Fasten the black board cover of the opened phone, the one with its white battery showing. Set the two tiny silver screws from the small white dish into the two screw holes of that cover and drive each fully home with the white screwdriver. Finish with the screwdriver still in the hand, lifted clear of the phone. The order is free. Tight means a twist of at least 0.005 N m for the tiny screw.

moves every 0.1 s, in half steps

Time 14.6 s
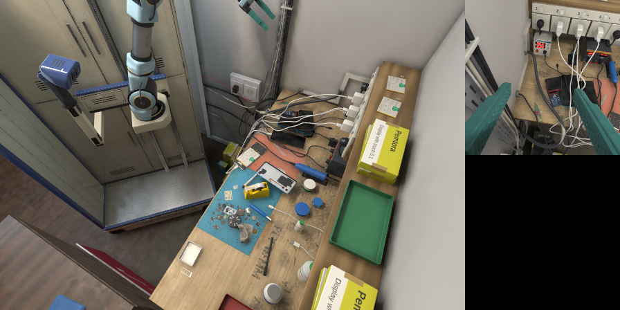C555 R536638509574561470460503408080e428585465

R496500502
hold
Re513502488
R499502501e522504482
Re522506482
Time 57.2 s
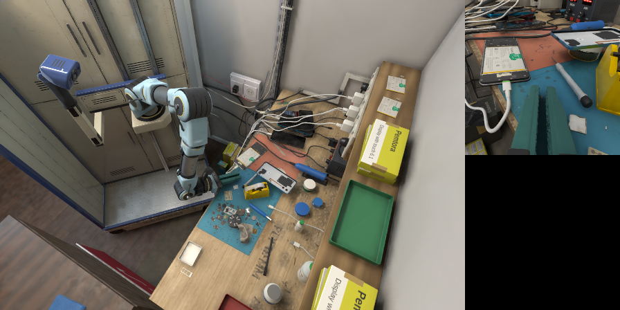C555 R501739384586530541543500410008e464638390

R499502501499500501500
R499502501496500507500
R497500500492500515500
R497500500487500526500
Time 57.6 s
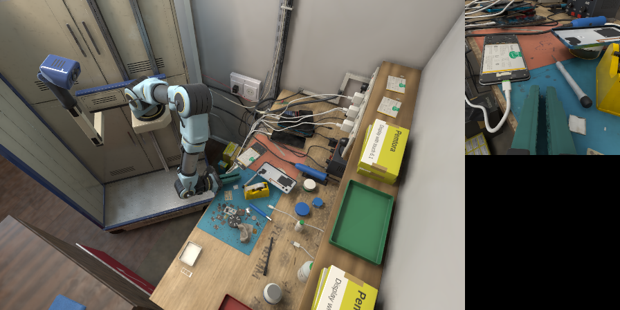C555 R501739384584536540543500410008e465635393

R500502503482500535500
R500502503480500541500
R500502503479500545500
R500502503477500547500
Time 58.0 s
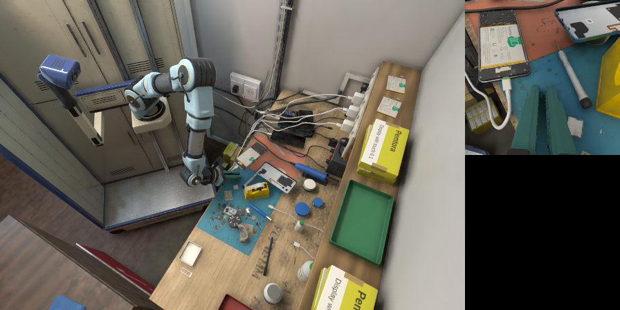C555 R502740384568565533543500410008e468623410

R500502503479500545500
R500502500479500545500
R500502500476500545500
R500502500476500545500e530500596
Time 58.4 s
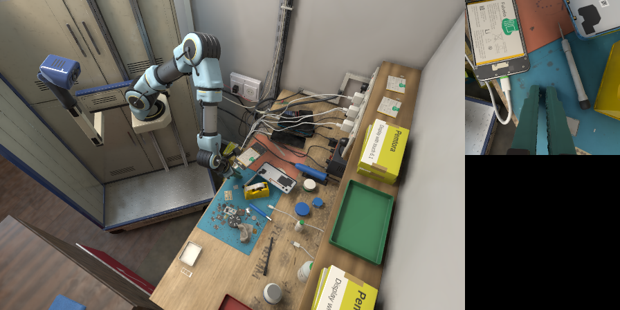C555 R502740385541589520543500410008e472616431

R500502500479500545500
R500504503480500544500
R499504501480500538500
R499502501485500529500
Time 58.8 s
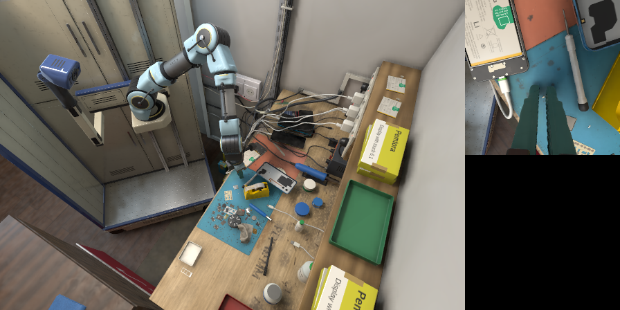C555 R502741385510599505543500410008e479621450

R499500501490500520500
R499502501
hold
hold
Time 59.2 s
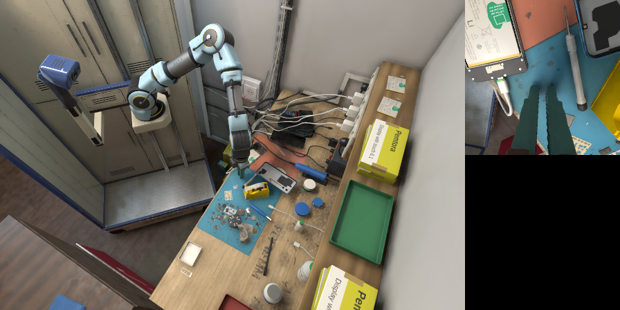C555 R502741385501600501543500410008e482625455

hold
hold
hold
hold
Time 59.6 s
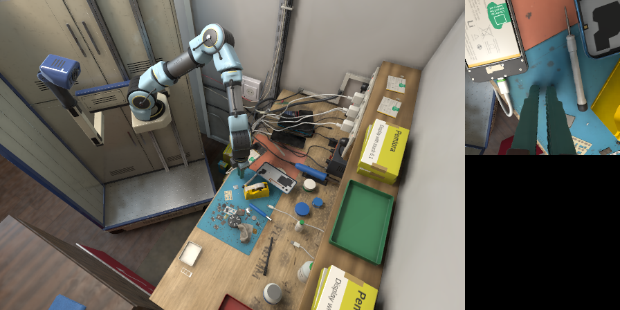C555 R502741385501600501543500410008e482625455

hold
hold
hold
hold
